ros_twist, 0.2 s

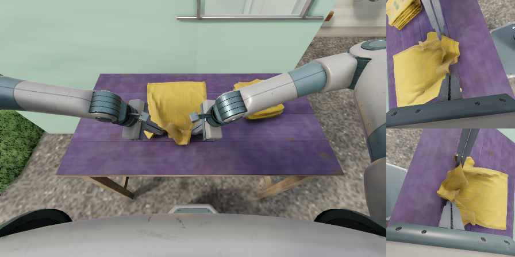R 471 -6 73, 24 37 -90, 95 8 29, 2. L 471 138 74, 24 -37 -90, -95 9 -29, 3. Base. Head 0 58. Camera 125 1 651, 53 0 -85, 0 -100 0

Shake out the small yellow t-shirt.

right_twist: {linear: {x: 0.000, y: 0.000, z: 0.000}, angular: {x: 0.00, y: 0.00, z: 0.00}}
right_gripper: {position: 0.000}
left_twist: {linear: {x: 0.005, y: 0.003, z: -0.005}, angular: {x: 0.00, y: 0.00, z: 0.00}}
left_gripper: {position: 0.000}
cmd_vel: {linear: {x: 0.000, y: 0.000}, angular: {z: 0.00}}
head: {pan: 0.00, tilt: 0.00}
